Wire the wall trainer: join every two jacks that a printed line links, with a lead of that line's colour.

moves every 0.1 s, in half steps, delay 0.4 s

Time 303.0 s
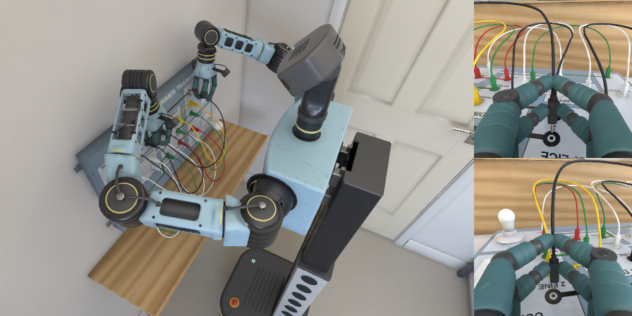C547 R479660474494599487456486411000t519495630i519506631m481512631r481490631e550636502 L450661415507599512457514411000t519505631i519495632m481488631r481511631e452632336

R496500502504500508500 L494498500506498508500
R494500502506502512500 L494494500508498512500
R496500500508502512500 L496494500508498514500
R498500498506502510500
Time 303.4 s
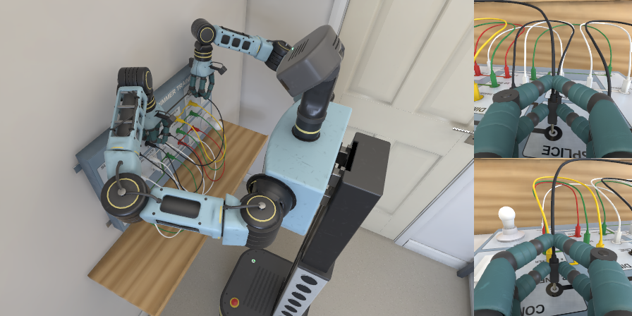C547 R477660475495599486455486412000t519495630i519506631m481512631r481490631e549634502 L448661416508599511458513410000t519505631i519495632m481488631r481511631e453632338

R498500500
Lt500486493
hold
hold
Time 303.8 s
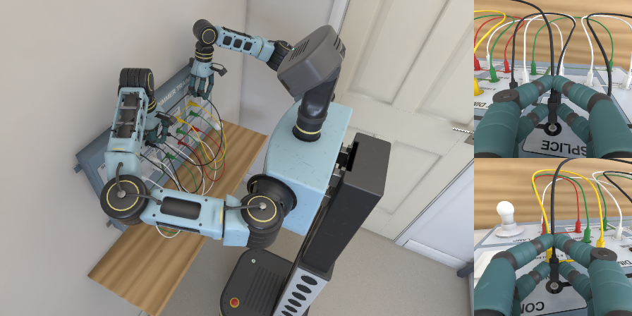C547 R476660476490599489456486411000t519495630i519506631m481512631r481490631e550634502 L447661417503599514458514410000t519505631i519495632m481488631r481511631e452632337

hold
hold
hold
hold
